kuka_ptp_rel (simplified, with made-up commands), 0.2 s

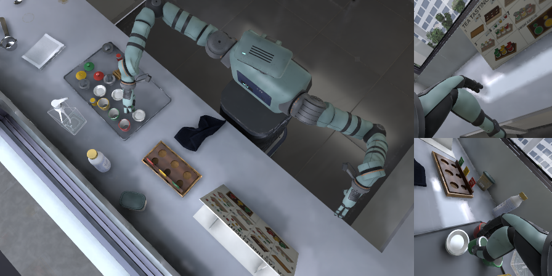R joints 90 101 -82 109 116 -48 11, 524 -355 87, 0 0 -100, 88 48 0, 19, tips 13 24 104, 18 53 105, 3 58 105. L joints -35 57 80 124 117 -109 48, 253 562 145, 0 0 -100, -94 -34 0, 81, tips 13 10 103, 18 -89 104, 3 -89 105. Torso joints 169. Base. Camera 781 306 1479, -26 -22 -94, -68 73 2

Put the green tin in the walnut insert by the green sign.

R: PTP_REL {A1 0.34, A2 -6.15, A3 2.21, A4 -0.91, A5 2.10, A6 -2.03, A7 -3.26}
R: GRIP(4.5)
